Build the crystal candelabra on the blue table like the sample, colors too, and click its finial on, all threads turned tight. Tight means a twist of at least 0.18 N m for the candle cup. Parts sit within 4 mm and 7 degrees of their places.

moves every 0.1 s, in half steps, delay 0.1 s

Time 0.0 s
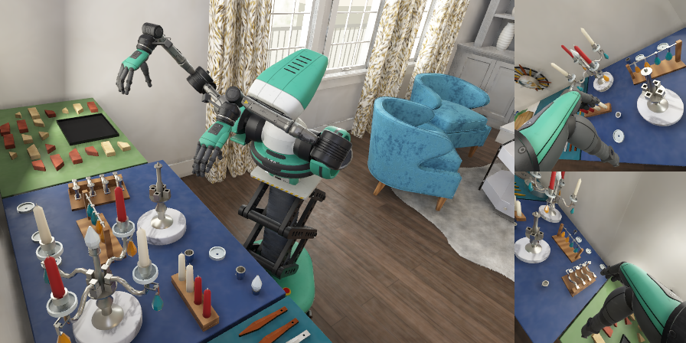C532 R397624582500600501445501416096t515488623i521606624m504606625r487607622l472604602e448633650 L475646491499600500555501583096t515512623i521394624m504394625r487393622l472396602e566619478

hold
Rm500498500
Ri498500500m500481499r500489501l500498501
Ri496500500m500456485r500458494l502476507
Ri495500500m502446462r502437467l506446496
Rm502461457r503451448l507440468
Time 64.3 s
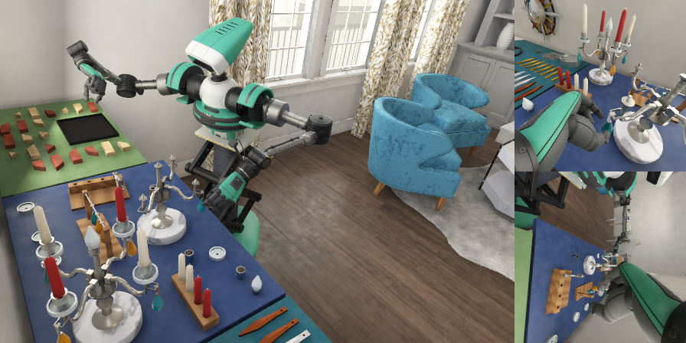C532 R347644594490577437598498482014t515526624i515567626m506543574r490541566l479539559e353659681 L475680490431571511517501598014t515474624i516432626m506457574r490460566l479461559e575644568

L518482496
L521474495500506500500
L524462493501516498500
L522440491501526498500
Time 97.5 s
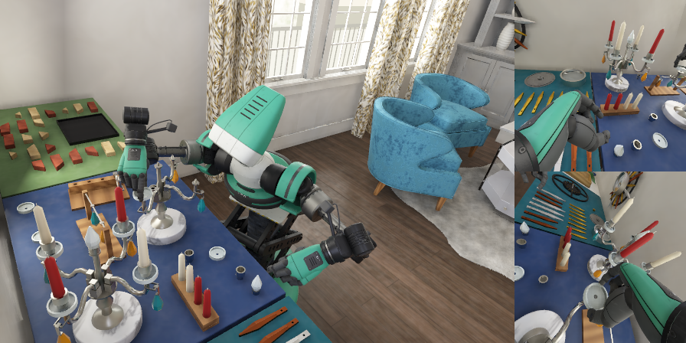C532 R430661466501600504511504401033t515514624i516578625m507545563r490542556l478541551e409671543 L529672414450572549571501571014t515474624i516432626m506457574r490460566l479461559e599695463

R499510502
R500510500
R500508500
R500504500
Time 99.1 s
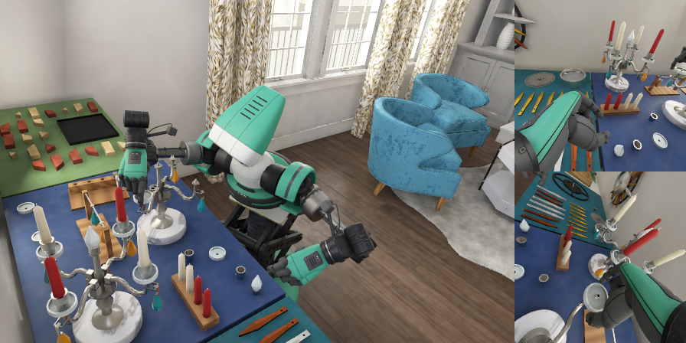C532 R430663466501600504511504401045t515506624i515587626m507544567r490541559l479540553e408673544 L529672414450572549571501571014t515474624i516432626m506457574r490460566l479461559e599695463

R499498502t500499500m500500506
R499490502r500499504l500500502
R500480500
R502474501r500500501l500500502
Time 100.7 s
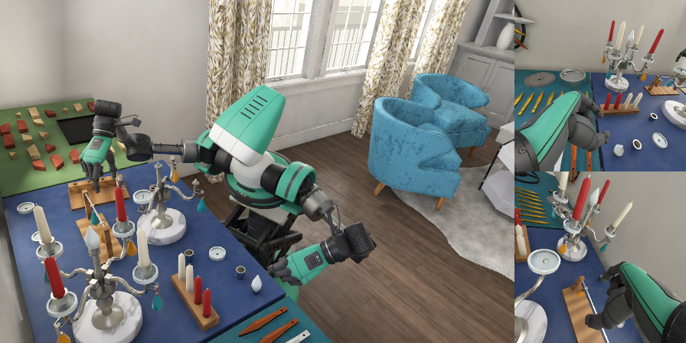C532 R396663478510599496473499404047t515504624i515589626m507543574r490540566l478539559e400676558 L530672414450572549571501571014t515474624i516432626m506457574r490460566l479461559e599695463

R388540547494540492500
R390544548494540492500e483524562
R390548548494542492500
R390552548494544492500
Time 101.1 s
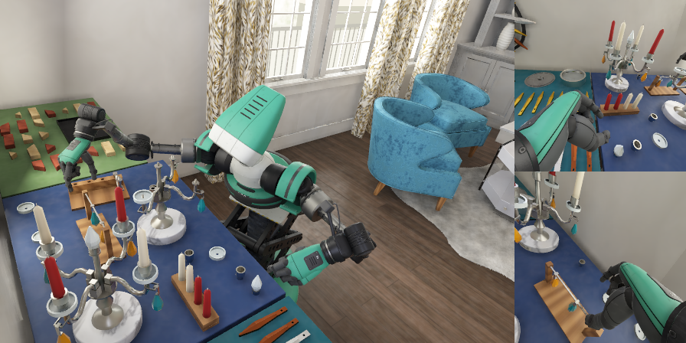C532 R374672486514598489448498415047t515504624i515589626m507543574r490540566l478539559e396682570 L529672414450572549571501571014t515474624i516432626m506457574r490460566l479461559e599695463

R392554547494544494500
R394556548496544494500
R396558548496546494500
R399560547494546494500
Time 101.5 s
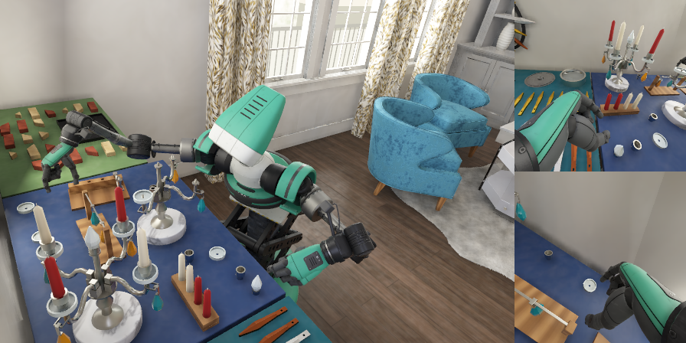C532 R352683496514597481424499435047t515504624i515589626m507543574r490540566l478539559e394687580 L529672414450572549571501571014t515474624i516432626m506457574r490460566l479461559e599695463

R399562545493546495500
R401564546495548496500e501512528
R401566546495550496500
R403566546494550498500
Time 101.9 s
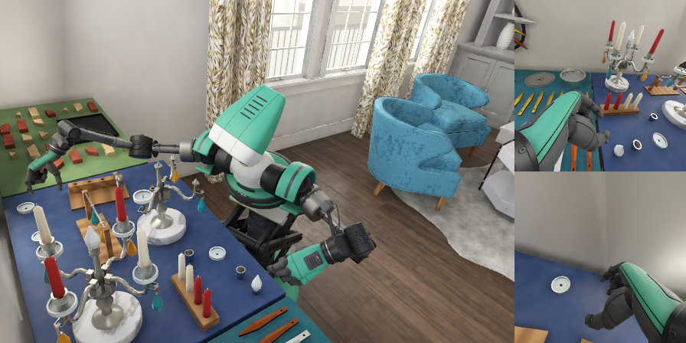C532 R332695504511596473407500463047t515504624i515589626m507543574r490540566l478539559e394690586 L529672414450572549571501571014t515474624i516432626m506457574r490460566l479461559e599695463

R404568543494548498500
R415564538496544501500
R430554530497540501500
R450540521497530501500
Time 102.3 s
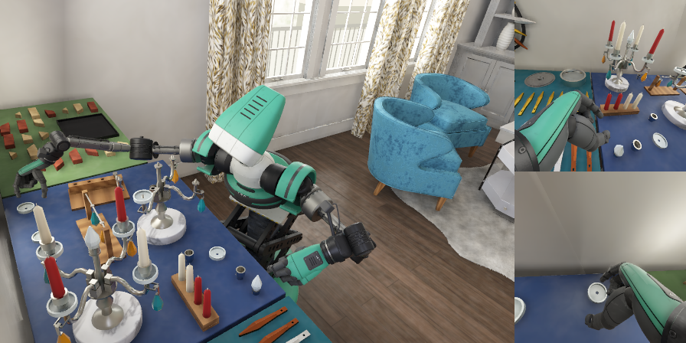C532 R313708513502595468400500494047t515504624i515589626m507543574r490540566l478539559e394693586 L529672414450572549571501571014t515474624i516432626m506457574r490460566l479461559e599695463

R466526511497520501500
R483514505499510502500
hold
hold
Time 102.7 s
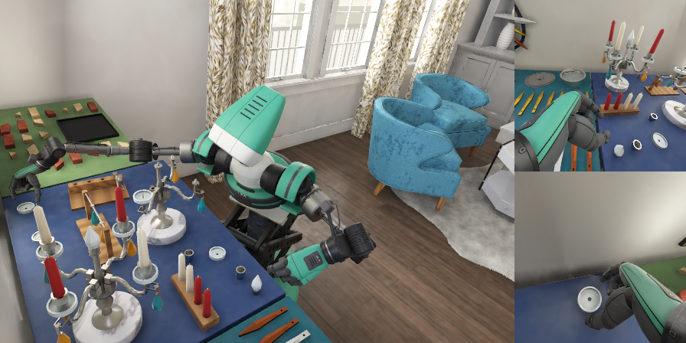C532 R307713515498594467400500506047t515504624i515589626m507543574r490540566l478539559e394694584 L529672414450572549571501571014t515474624i516432626m506457574r490460566l479461559e599695463

R502498501500500500500
R500498500
hold
hold
R501510496
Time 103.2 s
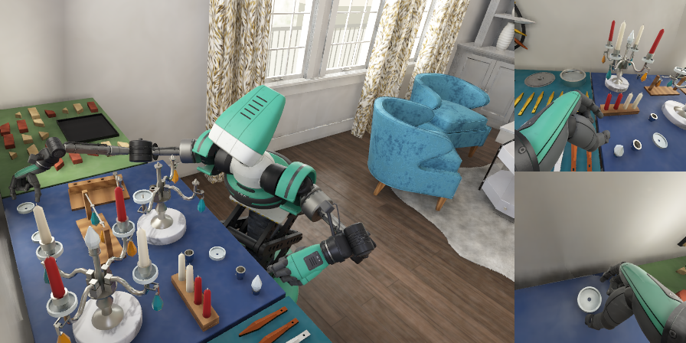C532 R307713515498594467400500506047t515504624i515589626m507543574r490540566l478539559e394694583 L529672414450572549571501571014t515474624i516432626m506457574r490460566l479461559e599695463

R501522490
R500528487
R500528489498500499500
R501522492
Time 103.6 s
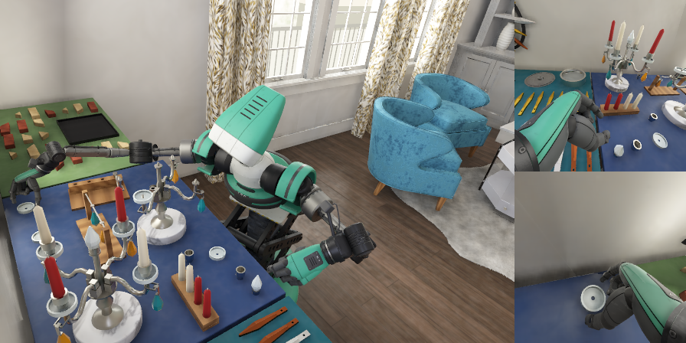C532 R307717513498594467400500506047t515504624i515589626m507543574r490540566l478539559e394695583 L529672414450572549571501571014t515474624i516432626m506457574r490460566l479461559e599695463

R500514494
R499506497
hold
hold
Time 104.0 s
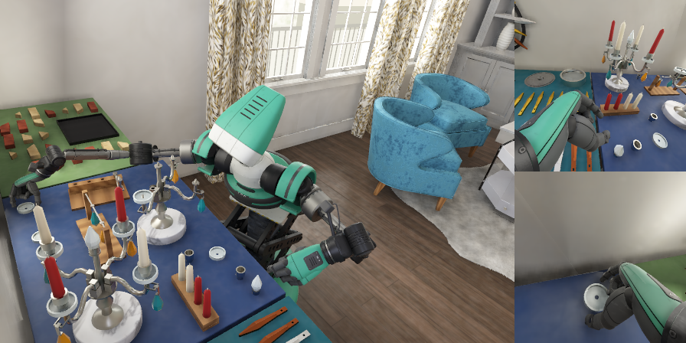C532 R307720512498594466400500506047t515504624i515589626m507543574r490540566l478539559e394697582 L529672414450572549571501571014t515474624i516432626m506457574r490460566l479461559e599695463

hold
R502498501t500505500i500496500
hold
Rt500505500i500496500
Rt500504500i500496500
Rt500504500i500495500
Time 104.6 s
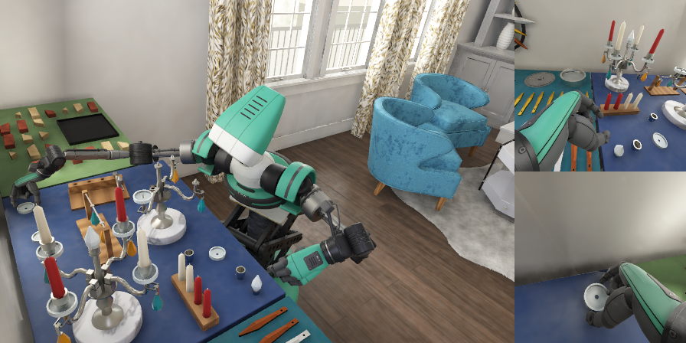C532 R307720512498594466400500506040t515509624i515585626m507543574r490540566l478539559e394697582 L529672414450572549571501571014t515474624i516432626m506457574r490460566l479461559e599695463

Rt500504500i500496500
Rt500503500i500495500
Rt500503500i500495500
Ri500496500
Rt501510499i501491499m500500498r500500498l501500498
Rt501517498i502484498m500500497r500500497
Rt501517498m500500497l501500497
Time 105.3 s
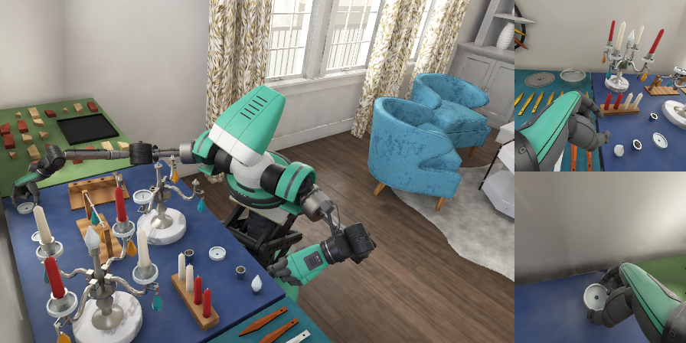C532 R307720512498594466400500506034t515513624i515579626m507543573r490540565l479539559e394697582 L529672414450572549571501571014t515474624i516432626m506457574r490460566l479461559e599695463

R500492500t501519498i501481497m500500497r500500497
R500482500t501519497m500500497r500500497l501500498
R506466500500494500500m500500497l500500498
R516454502502482501500m500500497r499500497l500500498
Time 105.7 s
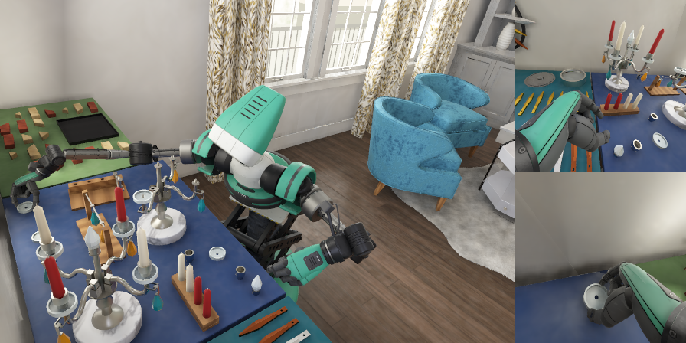C532 R307719512498594466400500506032t515514625i515578626m507544569r491540561l479539556e394696582 L529672414450572549571501571014t515474624i516432626m506457574r490460566l479461559e599695463

R533436503502470501500
R554422504504458499500t501518497m500500497r500501497l500501498e498476529
R571410504503450499500e499474534
R583406506503446499500e499474532
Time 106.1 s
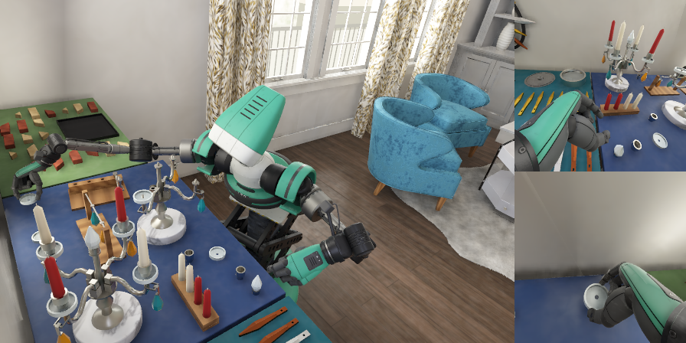C532 R313708512504595468401500488032t515514624i514579626m507544566r490540558l479540553e394693585 L529672414450572549571501571014t515474624i516432626m506457574r490460566l479461559e599695463

R589410506503444499500m500501498r499501499l500501499
R594412505503444499500
R596416504503444499500
R599420507503444499500t500518497r500502499l500501499
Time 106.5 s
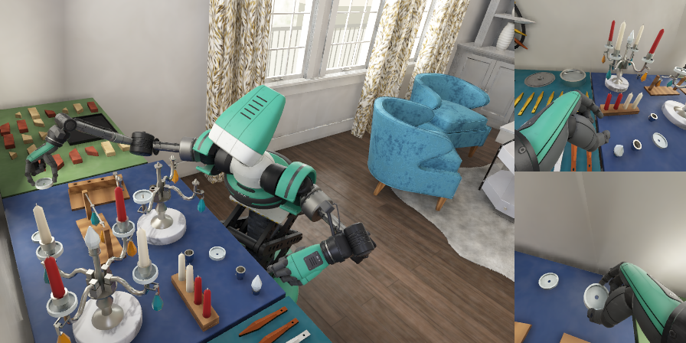C532 R331690513515595473412501453032t515514624i514579626m507544563r490541557l478541552e394688590 L529672414450572549571501571014t515474624i516432626m506457574r490460566l479461559e599695463

R601424508501444498500
R606428507501444496500
R608430506501446496500
R610434507501446496500
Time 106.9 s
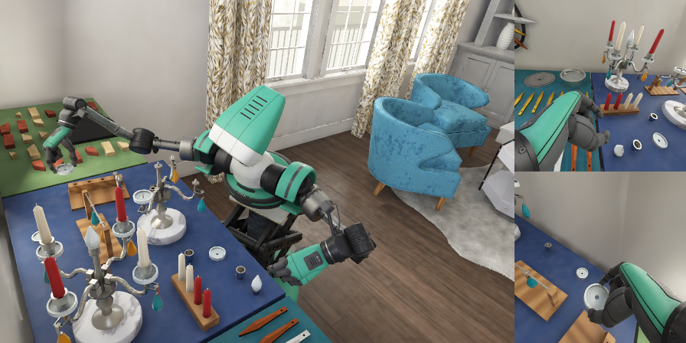C532 R351675515524595482436502424033t514514624i514579626m507545563r490543556l478542551e394685590 L529672414450572549571501571014t515474624i516432626m506457574r490460566l479461559e599695463

R612438508501446498500e502482484
R615444511501448498500e503474499
R617448511499448497500e502468505
R619452512499448496500e505470510
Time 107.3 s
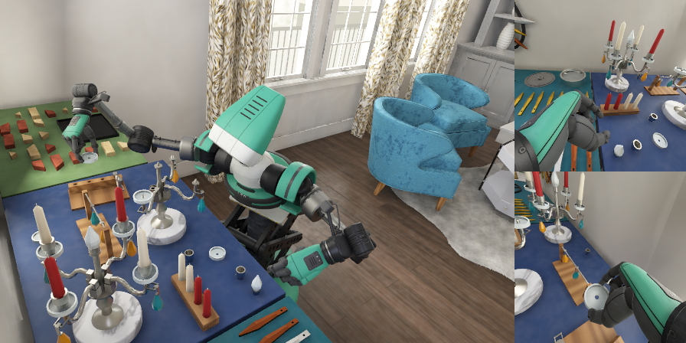C532 R373663517529595492467503406033t514514624i514579626m507545563r490543556l478542551e394681588 L529672414450572549571501571014t515474624i516432626m506457574r490460566l479461559e599695463

R621460513499448496500e503476499
R622466513499450496500e503482499
R624474514497450497500e502486501
R626480515497450497500e501490496
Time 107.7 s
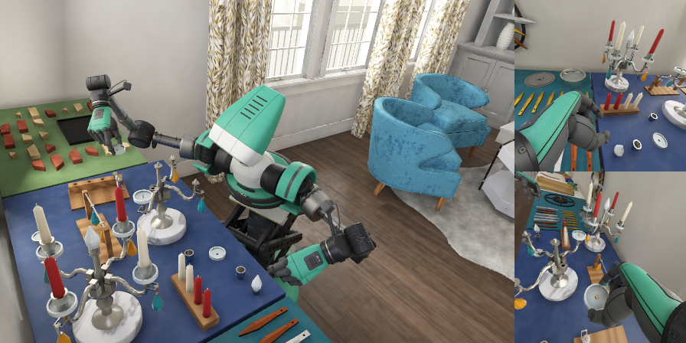C532 R397655520532595503501502400033t514514624i514579626m507545563r490543556l478542551e395676589 L529672414450572549571501571014t515474624i516432626m506457574r490460566l479461559e599695463

R627490517497450497500e500500489
R627500517497450497500e498506487
R619512517497452497500
R605520516499458497500
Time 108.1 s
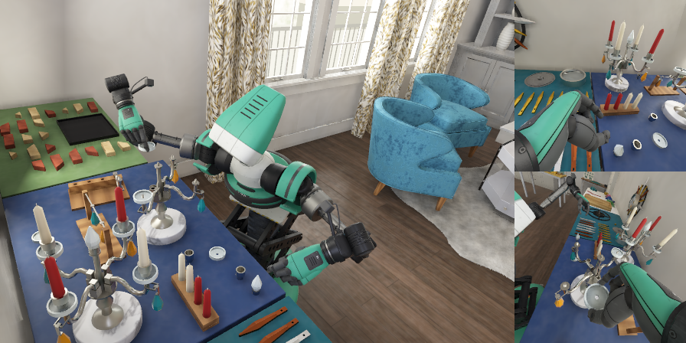C532 R421652524530595511535500406033t514514624i514579626m507545563r490543556l478542551e395675588 L530672414450572549571501571014t515474624i516432626m506457574r490460566l479461559e599695463

R579524515499468497500
R554524510499476497500
R530518506499486497500
hold
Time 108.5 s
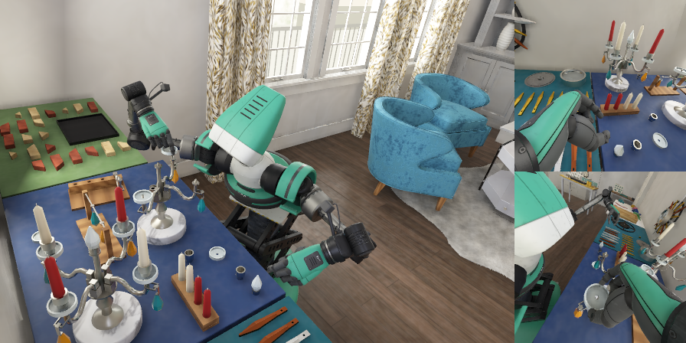C532 R438657527527595517556499417033t514514624i514579626m507545563r490543556l478542551e394678586 L530672414450572549571501571014t515474624i516432626m506457574r490460566l479461559e599695463

R504502499501498498500
hold
R500498500
hold
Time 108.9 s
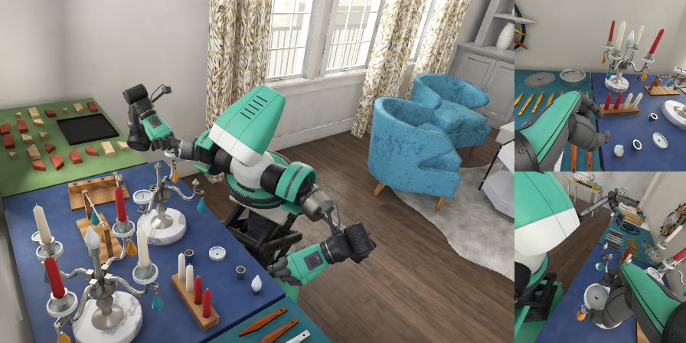C532 R440658527527595518559498419033t514514624i514579626m507545563r490543556l478542551e394679586 L529672414450572549571501571014t515474624i516432626m506457574r490460566l479461559e599695463

R497502501
R498506499
R498508499
R500510500
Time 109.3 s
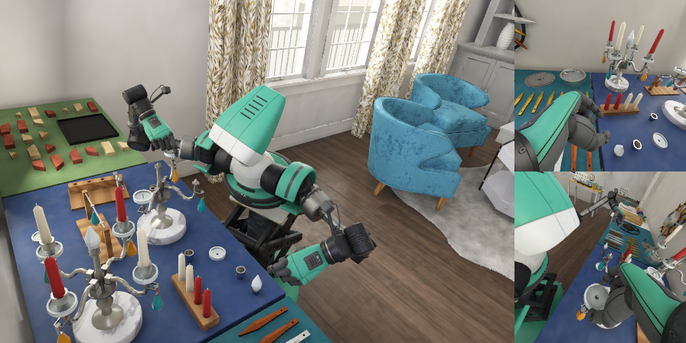C532 R439658527527595518559498419033t514514624i514579626m507545563r490543556l478542551e394679586 L529672414450572549571501571014t515474624i516432626m506457574r490460566l479461559e599695463

R500510500
R500512500
R500510500
R500512500
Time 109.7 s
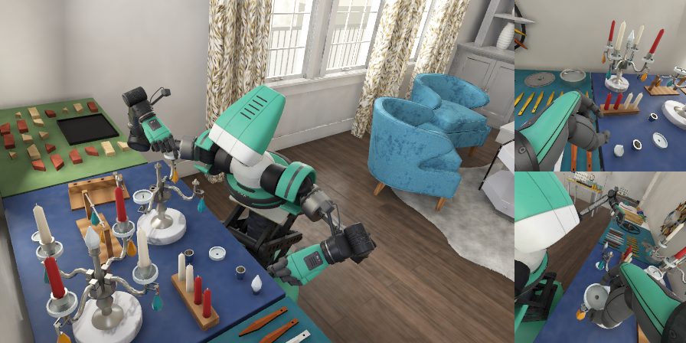C532 R439661527527595518559498419033t514514624i514579626m507545563r490543556l478542551e394680587 L529672414450572549571501571014t515474624i516432626m506457574r490460566l479461559e599695463

R500510500t502518497
R500510500
hold
R501502503
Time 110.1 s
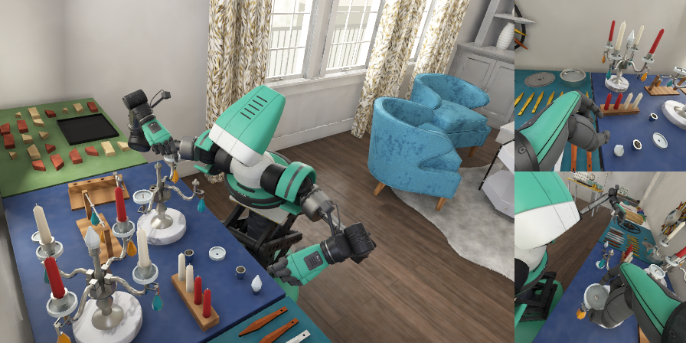C532 R439663527527595518559498419032t515514624i514579626m507545563r490543556l478542551e394681589 L529672414450572549571501571014t515474624i516432626m506457574r490460566l479461559e599695463

hold
R500500500
hold
R500500500t501509499i501491499
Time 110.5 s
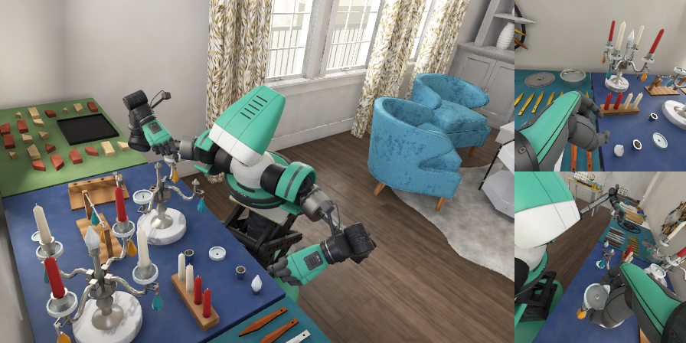C532 R439663527527595517559498419032t515514624i514579626m507545563r490543556l478542551e394681589 L529672414450572549571501571014t515474624i516432626m506457574r490460566l479461559e599695463

Rt499500500i500500501
Rt500499500i500501500
Rt500499500i500501500
Rt500498500i500502500
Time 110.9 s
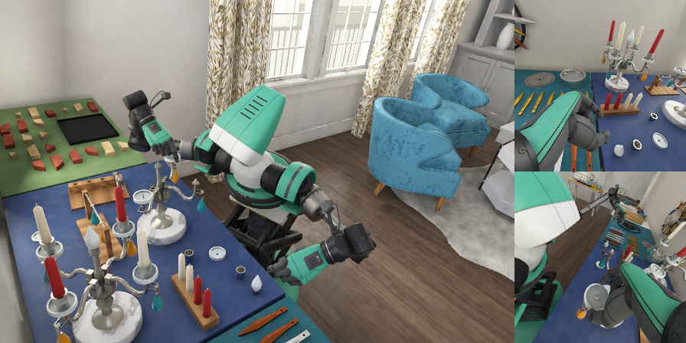C532 R439663527527595518559498419035t515512624i514580626m507545563r490543556l478542551e394681589 L529672414450572549571501571014t515474624i516432626m506457574r490460566l479461559e599695463

Rt500498500i500502500
Rt500492500i500508500m500499504r500498503l501498502
Rm500498507r500497504l500499502
Rt500495500m500499508r500498506l501498506
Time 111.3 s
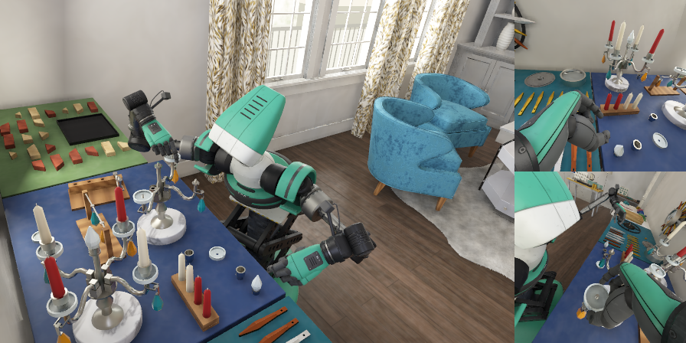C532 R439663527527595518559498419040t515509624i514584626m507544564r490542557l478541551e394682589 L529672414450572549571501571014t515474624i516432626m506457574r490460566l479461559e599695463

Rm500500506l500500504
R498494499m500501504l500500502
R496486499r500500502l500500502
R495478496m500500502r500500502
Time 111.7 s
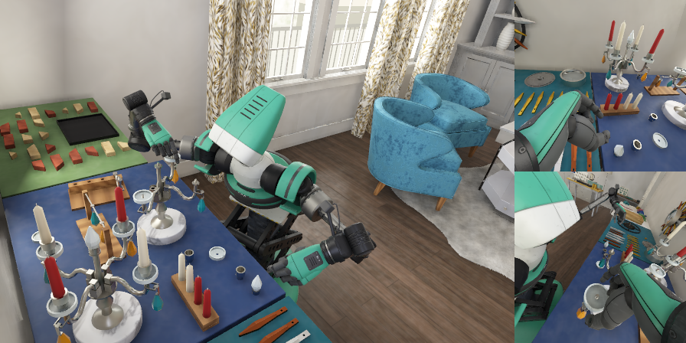C532 R439663527527595518559498419047t515504624i514589626m507543573r490540562l478540556e394681589 L529672414450572549571501571014t515474624i516432626m506457574r490460566l479461559e599695463

R495476496r500500502
R495476496r500500502l500500501
R492476497
R486478491503504499500l501500501
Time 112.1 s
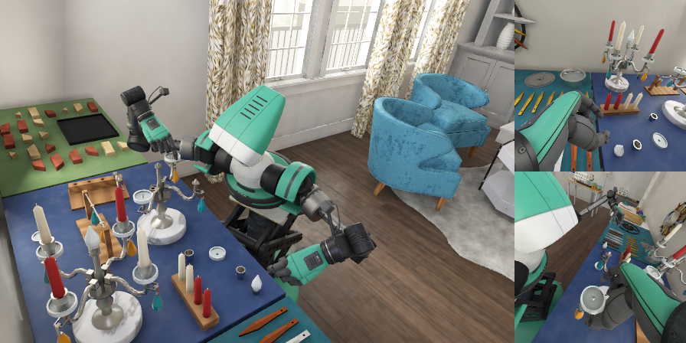C532 R438659526527595517559498419047t515504624i514589626m507543574r490540565l478540558e394679585 L529672414450572549571501571014t515474624i516432626m506457574r490460566l479461559e599695463

R472484482503510499500
R452488466505520498500l501499501e502486488
R430492452505528498500e503484486
R412496442508534496500e503486484
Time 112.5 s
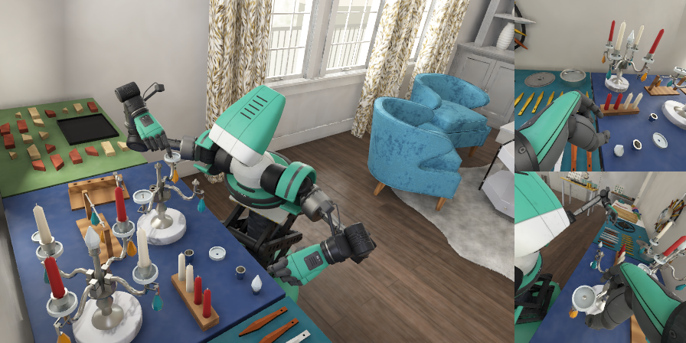C532 R433655523529594518553499415047t515504624i514589626m507543574r490540566l479539559e395677582 L530672414450572549571501571014t515474624i516432626m506457574r490460566l479461559e599695463

R403500438508536496500
R399508437506538496500
R397514438503540497500
R396522440503540497500
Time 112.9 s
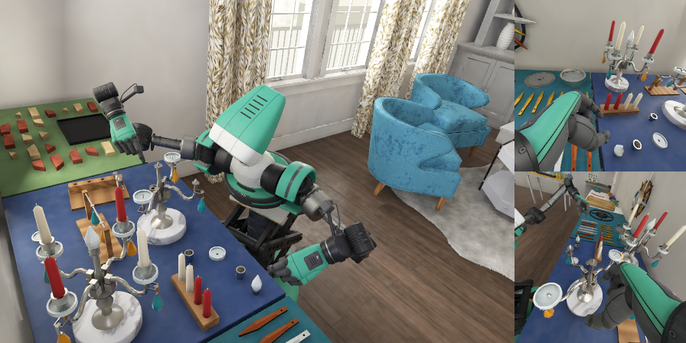C532 R415655510536592515532503405047t515504624i514589626m507543574r490540566l479539560e395675578 L530672414450572549571501571014t515474624i516432626m506457574r490460566l479461559e599695463

R397526444503542497500
R397534449501542496500
R398540453499544496500
R399550456499544496500e499508502
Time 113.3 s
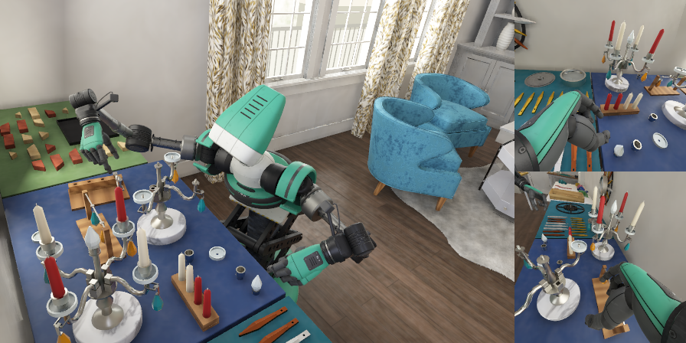C532 R394660499542590506504504400047t515504624i514589626m507543574r490540566l479539560e396674574 L529672414450572549571501571014t515474624i516432626m506457574r490460566l479461559e599695463

R399556460498544495500
R402562465496546494500
R405566469495546496500
R409574474495548496500
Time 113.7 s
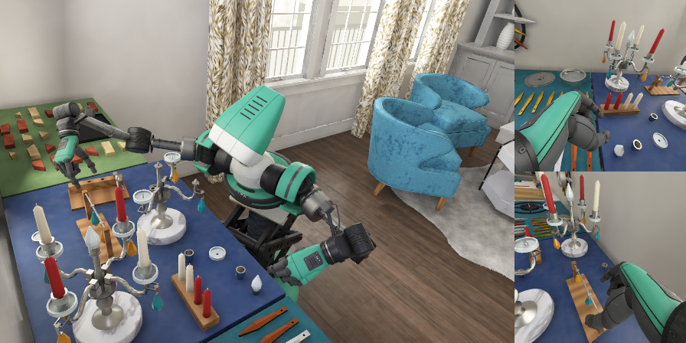C532 R375671490546588492475504403047t515504624i514589626m507543574r490540566l479539560e396676574 L529672414450572549571501571014t515474624i516432626m506457574r490460566l479461559e599695463

R410578479493548495500
R415584483492550493500
R419588484489550494500
R424592488489550494500e496538537
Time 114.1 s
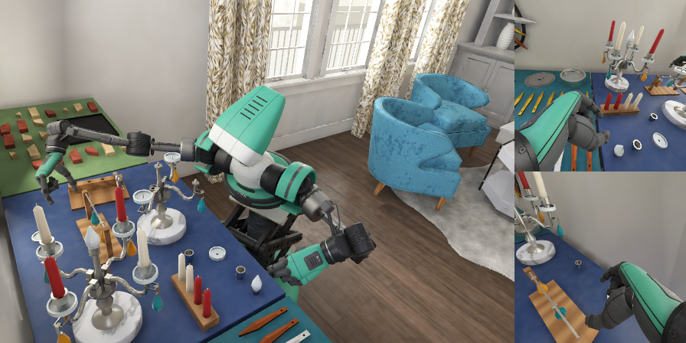C532 R357686485544586474445503416047t515504624i514589626m507543574r490540566l479539560e394683577 L529672414450572549571501571014t515474624i516432626m506457574r490460566l479461559e599695463

R425594491489550494500
R434590494489548494500
R446582496489544494500
R463566497491534497500
